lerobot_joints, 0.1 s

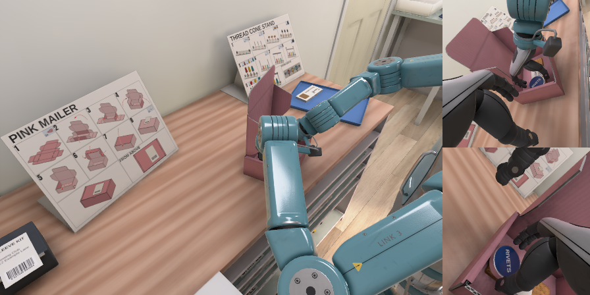R joints 72 2 -92 85 30 -74 76, 488 89 53, 0 0 -100, 97 25 0, 69, tips 15 5 124, 21 88 125, 4 89 125. L joints 39 55 -32 123 68 -72 1, 439 212 153, 0 0 -100, -68 73 0, 73, tips 15 -3 124, 21 -90 125, 4 -90 125. Torso joints 327. Base. Camera 157 703 698, 51 -56 -65, -74 -67 0
{"right_j1.pos": 72.2, "right_j2.pos": 2.4, "right_j3.pos": -91.7, "right_j4.pos": 85.2, "right_j5.pos": 30.3, "right_j6.pos": -74.1, "right_j7.pos": 76.4, "right_grip.pos": 72, "right_thumb_x.pos": 14.8, "right_thumb_y.pos": 4.6, "right_thumb_z.pos": 124.4, "right_index_x.pos": 21.2, "right_index_y.pos": 88.4, "right_index_z.pos": 125.3, "right_middle_x.pos": 4.3, "right_middle_y.pos": 88.8, "right_middle_z.pos": 125.2, "left_j1.pos": 39.4, "left_j2.pos": 55.2, "left_j3.pos": -32.4, "left_j4.pos": 122.6, "left_j5.pos": 67.5, "left_j6.pos": -72.4, "left_j7.pos": 0.8, "left_grip.pos": 76, "left_thumb_x.pos": 15.1, "left_thumb_y.pos": -2.6, "left_thumb_z.pos": 124.3, "left_index_x.pos": 20.8, "left_index_y.pos": -90.0, "left_index_z.pos": 125.1, "left_middle_x.pos": 4.3, "left_middle_y.pos": -90.5, "left_middle_z.pos": 125.3, "t1.pos": 327.1, "forward.pos": 0.0, "left.pos": 0.0, "turn_left.pos": 0.0}

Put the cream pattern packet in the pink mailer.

{"right_j1.pos": 74.9, "right_j2.pos": 4.5, "right_j3.pos": -89.0, "right_j4.pos": 90.5, "right_j5.pos": 33.1, "right_j6.pos": -78.5, "right_j7.pos": 75.5, "right_grip.pos": 72, "right_thumb_x.pos": 14.9, "right_thumb_y.pos": 3.8, "right_thumb_z.pos": 124.4, "right_index_x.pos": 21.1, "right_index_y.pos": 89.2, "right_index_z.pos": 125.3, "right_middle_x.pos": 4.4, "right_middle_y.pos": 89.1, "right_middle_z.pos": 125.2, "left_j1.pos": 39.4, "left_j2.pos": 55.2, "left_j3.pos": -32.4, "left_j4.pos": 122.6, "left_j5.pos": 67.5, "left_j6.pos": -72.4, "left_j7.pos": 0.9, "left_grip.pos": 75, "left_thumb_x.pos": 15.2, "left_thumb_y.pos": -2.6, "left_thumb_z.pos": 124.3, "left_index_x.pos": 20.7, "left_index_y.pos": -90.3, "left_index_z.pos": 125.1, "left_middle_x.pos": 4.3, "left_middle_y.pos": -90.9, "left_middle_z.pos": 125.3, "t1.pos": 327.2, "forward.pos": 0.0, "left.pos": 0.0, "turn_left.pos": 0.0}
